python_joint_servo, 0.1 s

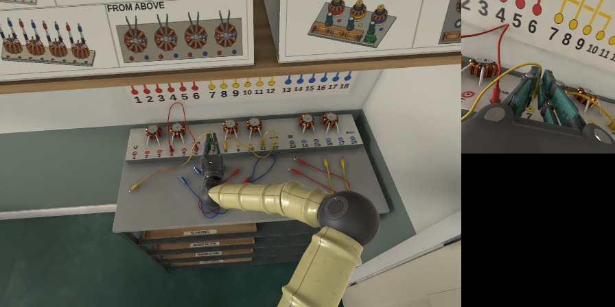R joints 108 25 44 108 -15 67 134, 894 -15 98, 97 26 0, 26 -97 2, 11. Torso joints 588. Base. Camera 302 -233 965, 53 13 -84, 20 -98 -3
arm.servo_j([1.887, 0.429, 0.762, 1.887, -0.262, 1.177, 2.344])
arm.gripper.move(0.011)
torso.move(0.588)
base.move(0.000, 0.000, 0.000)

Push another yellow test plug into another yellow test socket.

arm.gripper.move(0.007)
